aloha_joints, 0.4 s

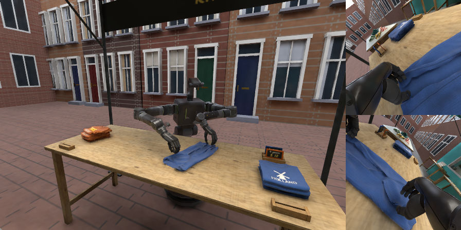R joints 104 74 -99 94 108 -40 -24, 564 -357 62, 16 11 -98, 80 56 19, 32, tips 15 24 124, 21 70 125, 4 70 125, -12 71 122, -28 73 109. L joints 102 8 -97 106 53 -103 123, 486 -25 41, 10 -3 -99, -89 -44 -8, 32, tips 15 -24 124, 21 -70 126, 4 -70 125, -12 -71 122, -27 -73 110. Torso joints 182. Base. Camera 1510 -707 545, -92 33 -22, 34 94 0
[1.773, 0.143, -1.692, 1.847, 0.933, -1.800, 2.147, 0.33, 0.015, -0.024, 0.124, 0.021, -0.070, 0.126, 0.004, -0.070, 0.125, -0.012, -0.071, 0.122, -0.027, -0.073, 0.110, 1.820, 1.289, -1.731, 1.644, 1.891, -0.693, -0.415, 0.33, 0.015, 0.024, 0.124, 0.021, 0.070, 0.125, 0.004, 0.070, 0.125, -0.012, 0.071, 0.122, -0.028, 0.073, 0.109, 0.182, 0.000, 0.000, 0.000]

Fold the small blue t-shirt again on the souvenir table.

[1.819, 0.192, -1.609, 1.894, 1.040, -1.798, 2.077, 0.43, 0.015, -0.017, 0.124, 0.021, -0.077, 0.126, 0.004, -0.076, 0.125, -0.012, -0.077, 0.122, -0.028, -0.079, 0.110, 1.963, 1.267, -1.774, 1.700, 1.732, -0.805, -0.132, 0.45, 0.015, 0.018, 0.124, 0.021, 0.077, 0.125, 0.004, 0.077, 0.125, -0.012, 0.078, 0.122, -0.028, 0.080, 0.109, 0.183, 0.000, 0.000, 0.000]
